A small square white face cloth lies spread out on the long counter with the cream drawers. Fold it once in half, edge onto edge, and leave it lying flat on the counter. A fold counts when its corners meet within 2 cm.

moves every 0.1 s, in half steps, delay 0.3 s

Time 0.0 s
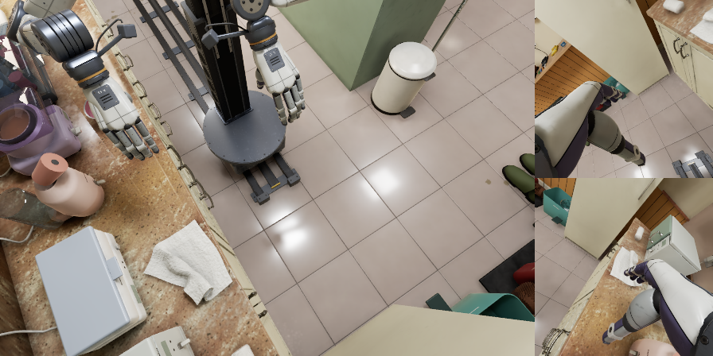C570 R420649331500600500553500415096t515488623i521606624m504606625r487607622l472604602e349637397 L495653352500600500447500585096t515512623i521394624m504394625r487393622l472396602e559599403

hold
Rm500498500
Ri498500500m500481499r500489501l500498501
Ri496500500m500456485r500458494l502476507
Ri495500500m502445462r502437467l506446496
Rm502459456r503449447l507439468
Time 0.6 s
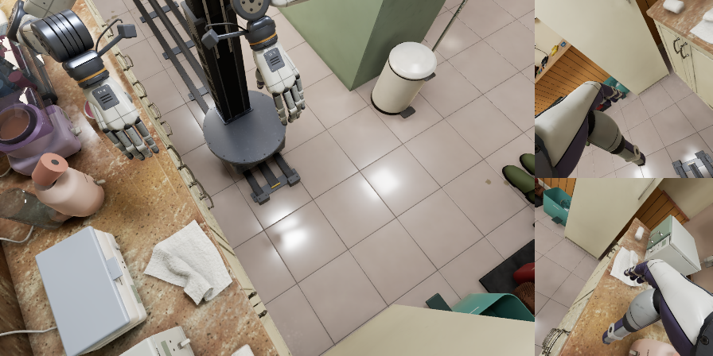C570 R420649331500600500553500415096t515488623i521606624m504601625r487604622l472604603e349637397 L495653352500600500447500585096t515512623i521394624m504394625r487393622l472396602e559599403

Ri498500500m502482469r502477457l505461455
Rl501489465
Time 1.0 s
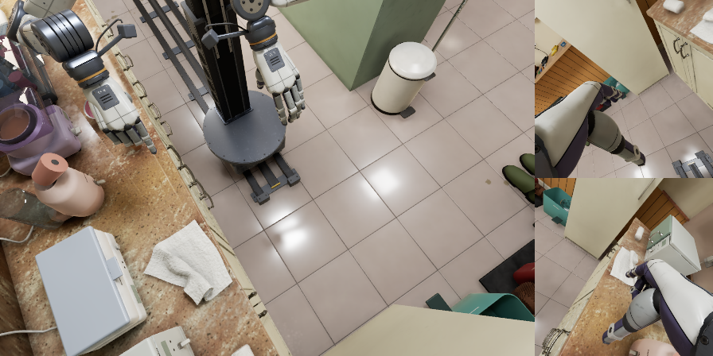C570 R420649331500600500553500415071t515488623i516604624m506544582r490540574l479538577e349637397 L495653352500600500447500585096t515512623i521394624m504394625r487393622l472396602e559599403

Rr500500495l501500497 Lm500502500
Rr500500498 Li498500500m500519499r500511501l500502501
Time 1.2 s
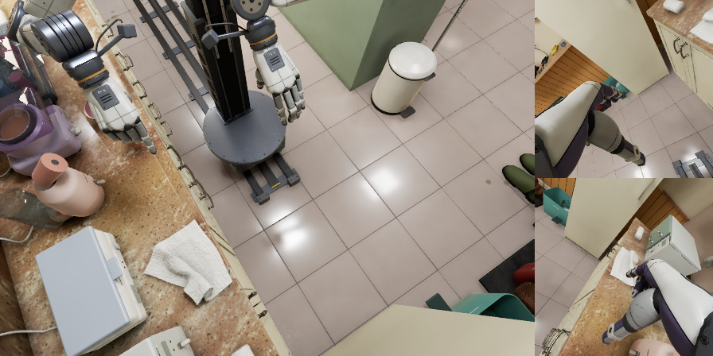C570 R420649331500600500553500415071t515488623i516605624m506543578r490540571l478539563e349637397 L495653352500600500447500585096t515512623i521394624m504394625r487393622l472396602e559599403

Rr500500498 Li496500500m500544485r500542494l502524507
Rr500501499 Li495500500m502555462r502563467l506554496
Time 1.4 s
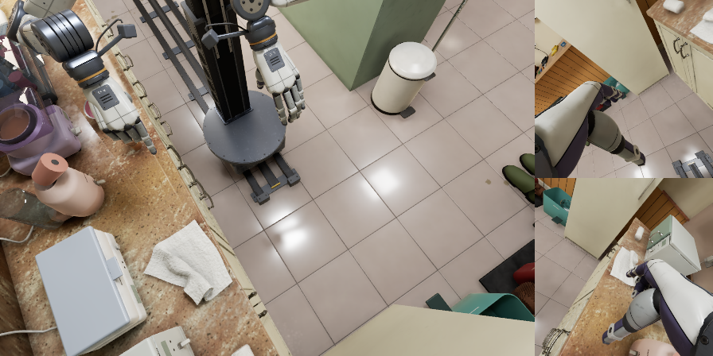C570 R420649331500600500553500415072t515488623i516605624m506544575r490540569l479539561e349637397 L495653352500600500447500585096t515512623i521394624m504394625r487393622l472396602e559599403

Lm502541456r503551448l507561468
Rr500500499 Li498500500m502518469l504537454
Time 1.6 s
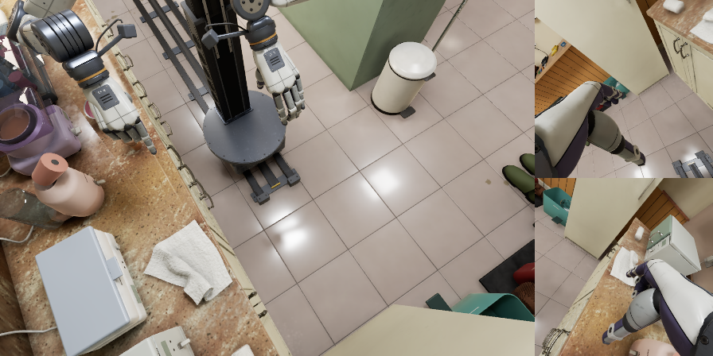C570 R420649331500600500553500415072t515488623i516605624m506544574r490540568l479539560e349637397 L495653352500600500447500585092t515512623i519394624m504416623r487410622l472402605e559599403

Ll502511463
Lm500501494l500500484
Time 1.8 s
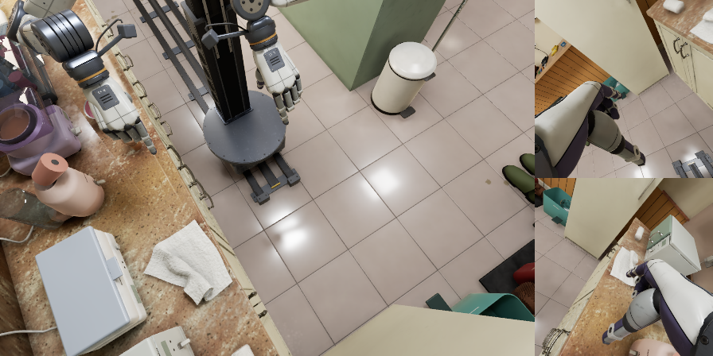C570 R420649331500600500553500415072t515488623i516605624m506544574r490540567l479539560e349637397 L495653352500600500447500585073t515512623i516395624m505452591r489457591l477450598e559599403

Rt500501500i500499500 Lt500499500i500501500m500500495r500499495l501500495
R511500499t500512501i500489501 L507504498498500499500t500488501i500511501l500500498
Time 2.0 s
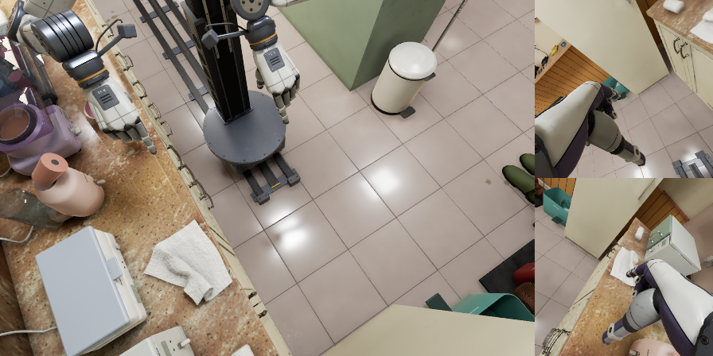C570 R420649331500600500553500415072t515488623i516605624m506544574r490540566l479539560e349637397 L495653352500600500447500585072t515512623i516395624m506456579r490460571l478461565e559599403

R530502499t500512501i500488501 L518512496494500498500t500486501i500512501
R547504499t500515501i500485501 L532522494491500497500t500485501i500515501
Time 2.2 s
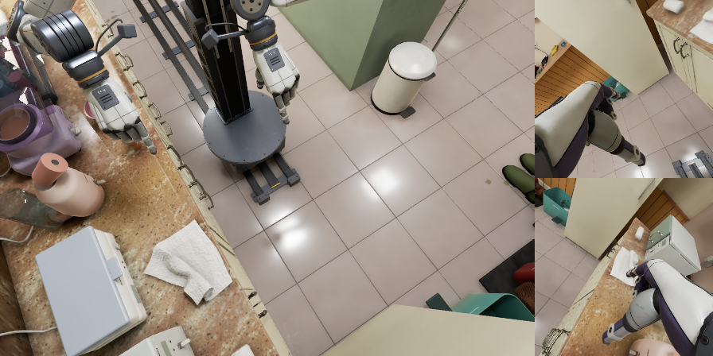C570 R420649331500600500553500415071t515488623i516605624m506544574r490540566l479539560e349637397 L495653352500600500447500585071t515512623i516395624m506457576r490460569l479461561e559599403

R555504499499500497500t500513500i500487500 L540526494489500496500t500487500i500512500
R559506499t500507501i500493501r500500499l500500499 L544530494488500498500t500494501i500508501r500500499
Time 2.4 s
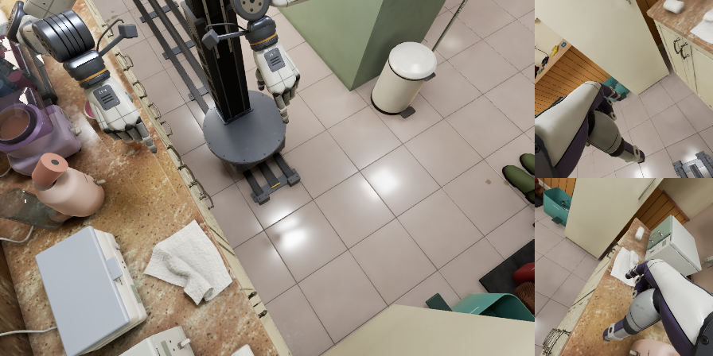C570 R422649331500600500552500415057t515497624i516596625m506544574r490540566l479539560e349637395 L496654351501600498448502585057t515502624i516404625m506456574r490460567l479461560e560600404

R566508499497500497500t501517499i501483499m500500497r500500497l500500498 L549532493486500497500t500483499i500517499m500500497r500500497l500500498
R571512501497502495500t500505500i500495500m501500500r500500499l500500499 L554536495485502495500t500493500i500506500m500500499r500500499l500500499
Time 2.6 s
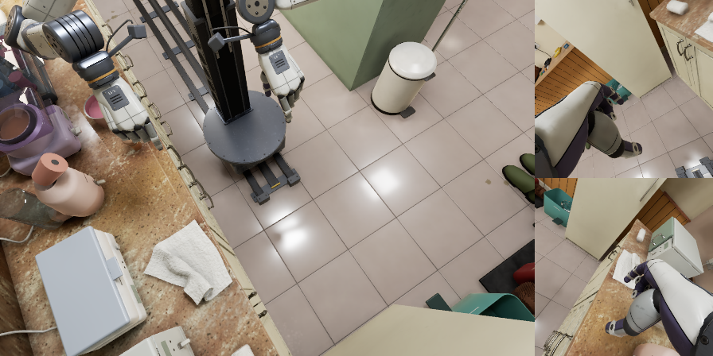C570 R427650331500600500552500415045t515505625i516587625m506544574r490540566l479539560e350636391 L500656351502600495448505585045t515495624i516413625m506456574r490460566l479461560e563601406

R580514501496502494500t500514498i500487498m500500498r500501498l500501498 L563538496481504494500t501484498i501514498m500500498r500500498l500499498e539508541
R590518503496502492500t499494500i499507500m500500502r500500502l500500501 L570542498481504494500t500506500i500492500m500500502r500500502l500500501
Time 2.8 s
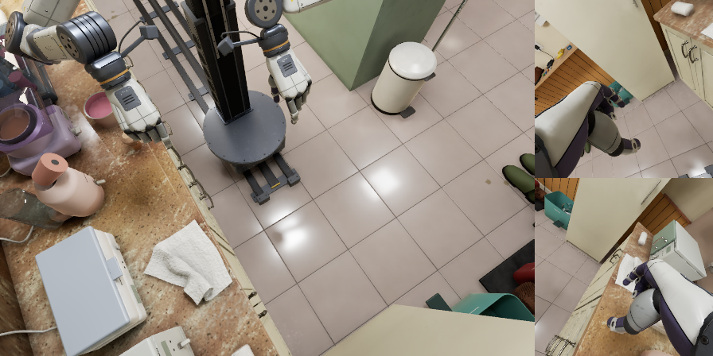C570 R434650331501600499552499415037t515510625i516582626m506544573r490540565l479539559e352637385 L504659350503600490448510585037t515489625i515419626m506456573r490460565l478461559e566602409

R598522503494502492500 L573540497480502496500i499492500
R606528506493502489500 L572540499482502496500
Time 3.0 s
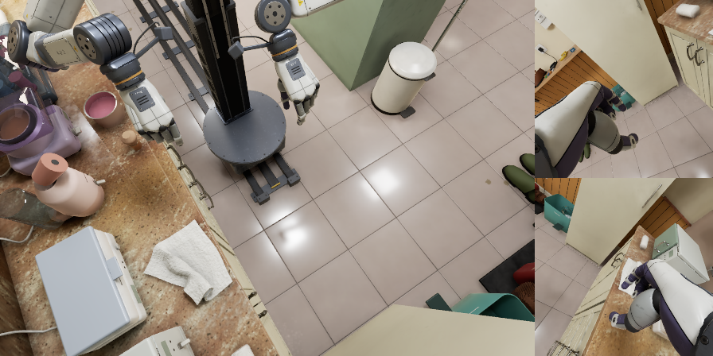C570 R441652331503600498552497414028t515517624i516576625m506544573r490540565l479539558e356639380 L510663349505599484449516585026t515482624i516425625m506456572r490460565l478461558e569603413

R613532508492502487500t500497500 L572540499481502494500e535514552
R618536512490502486500 L573540501481504494500e533512553
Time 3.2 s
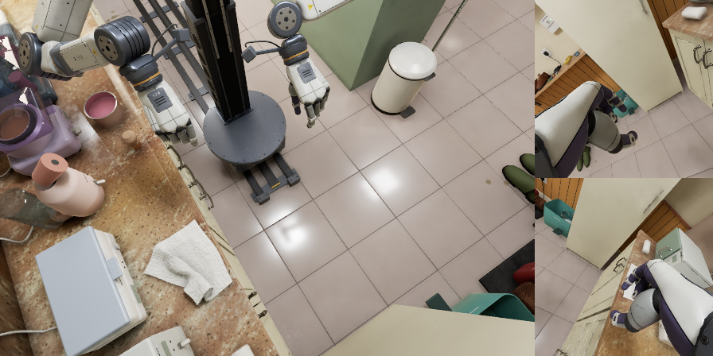C570 R451654331505600496551494414033t515514624i515580625m506544574r490540566l478539559e364643376 L517667348506597478450522584032t515485624i515420625m506456574r490460566l478461559e574605418

R622540513491502484500 L573538501481504494500e531512553
R625546517489504482500 L575536502483504494500e528514554
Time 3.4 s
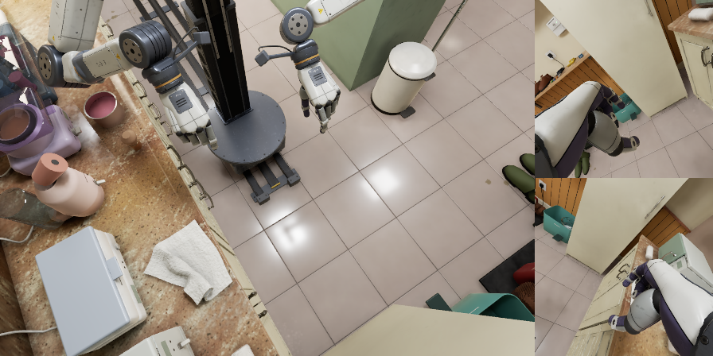C570 R462657332509599494550490414037t515511624i515582625m506544574r490540566l478539559e373649375 L525671348508596472451528583037t515489624i515417625m506456574r490460566l478461559e577606423

R625548518487504481500 L575536502483504494500e525514553
R623550522485504480500 L575536504484506492500e521512549
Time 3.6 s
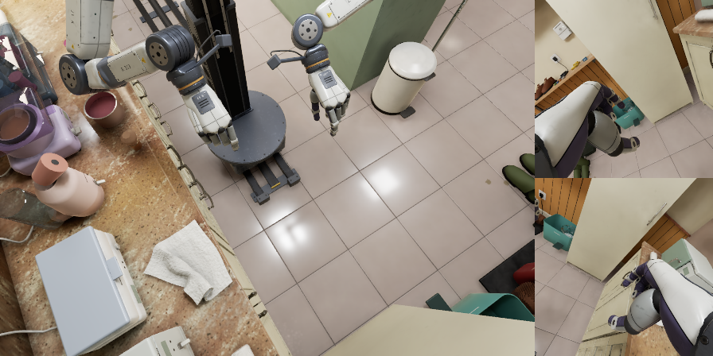C570 R470660333513599491549486414037t515511624i515583625m506544574r490540566l478539559e378652375 L530674348509594467453533582037t515489624i515417625m506456574r490460566l478461559e578607425

R618552525486504478500 L573534503484506492500
R613556527487506477500 L572534505485508493500
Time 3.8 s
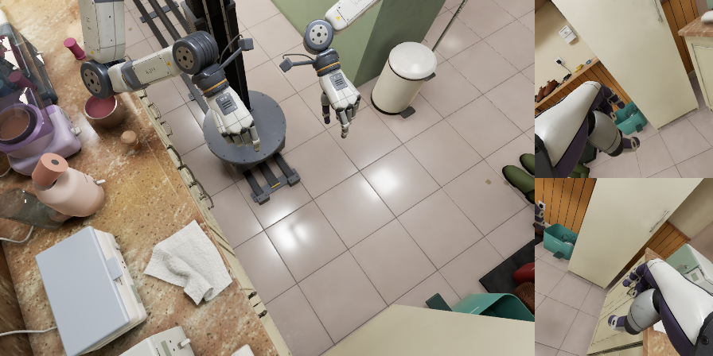C570 R486665334520597486546478414037t515511624i515583625m506544574r490540566l478539559e392660379 L539678348511591461455540580037t515489624i515417625m506456574r490460566l478461559e583609433

R609556528485506476500 L577532504485508493500
R602556530484504478500e557518544 L576532506488508492500e514506540
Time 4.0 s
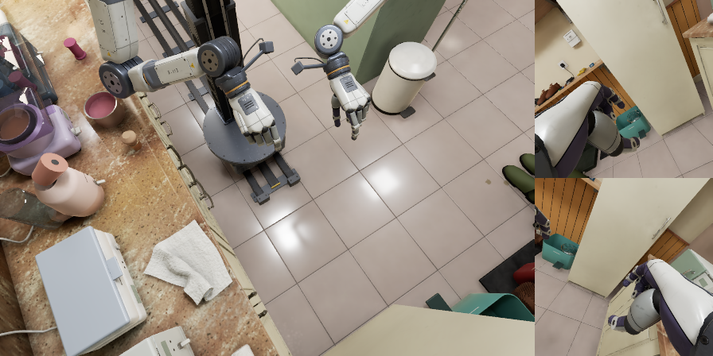C570 R498670336526595481543471415037t515511624i515583625m506544574r490540566l478539559e400664384 L546681348512589456458545579037t515489624i515417625m506456574r490460566l478461559e584610438

R593554531485504480500e544504506 L576530506488510492500e510504533
R583552528487504481500e541500497 L572528505491510491500
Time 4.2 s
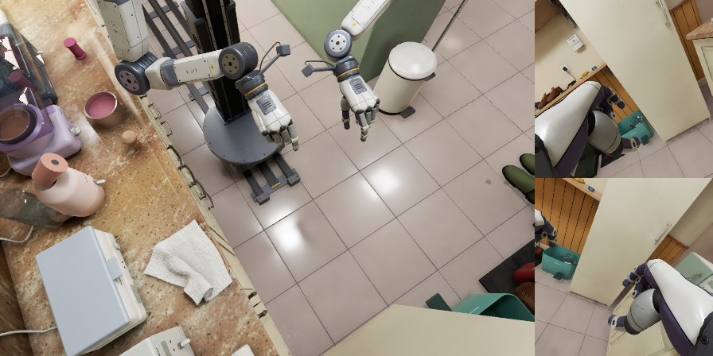C570 R507674338531592478540466415037t515511624i515583625m506544574r490540566l478539559e403666387 L552684348513587452460549578037t515489624i515417625m506456574r490460566l478461559e585611440

R574548525487506481500e546502515 L572528505492510491500
R567544527489504482500 L565524507494510492500
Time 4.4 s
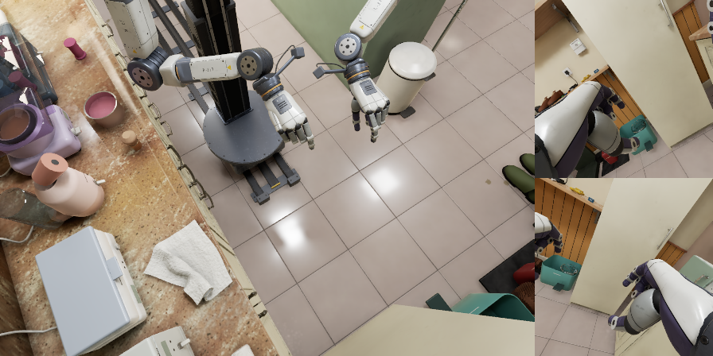C570 R520680342539588471536457417037t515511624i515583625m506544574r490540566l478539559e412668392 L561687349514584447465554577037t515489624i515417625m506456574r490460566l478461559e587612446

R559538526491502484500 L560520510496510492500
R551534525492502485500 L547516510498508493500
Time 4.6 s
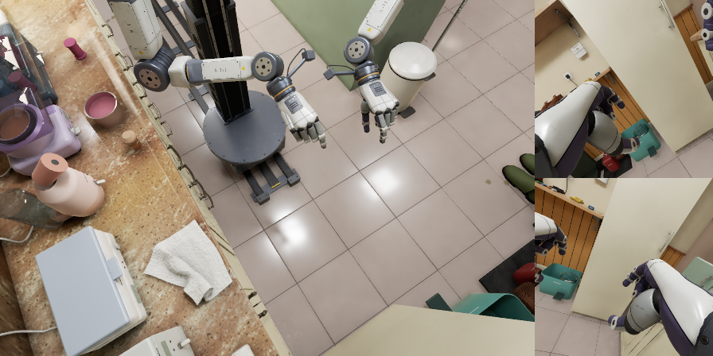C570 R525684344542585468533453418037t515511624i515583625m506544574r490540566l478539559e414668391 L567689349515582445469556576037t515489624i515417625m506456574r490460566l478461559e587612448

R546532522492504487500 L540512507497506495500
R539530522493504489500 L534512505499506496500
